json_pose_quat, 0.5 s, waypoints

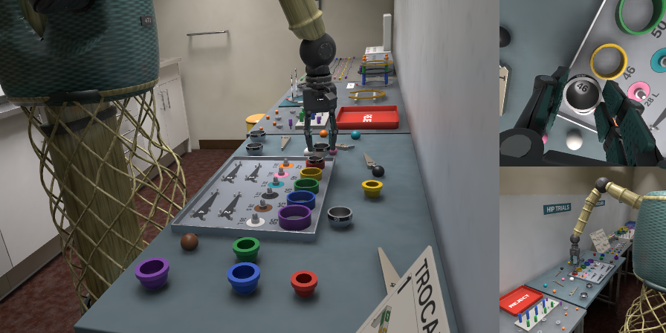R 728 -110 96, 0 0 -100, -97 -25 0, 44. Base. Camera 919 -1125 431, -34 87 -35, 94 33 -9
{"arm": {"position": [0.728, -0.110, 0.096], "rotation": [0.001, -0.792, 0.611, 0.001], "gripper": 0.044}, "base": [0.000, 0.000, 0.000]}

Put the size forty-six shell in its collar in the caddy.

{"arm": {"position": [0.709, -0.156, 0.076], "rotation": [0.000, -0.792, 0.611, 0.004], "gripper": 0.034}, "base": [0.000, 0.000, -0.001]}
